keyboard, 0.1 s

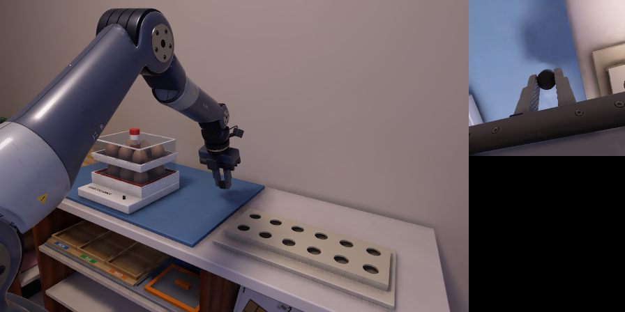R -14 348 851, 15 95 28, 88 0 -47, 24. Base. Camera 426, 2 29 96, 100 -6 0

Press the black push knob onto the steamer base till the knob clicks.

> a17 r12 s13 x8
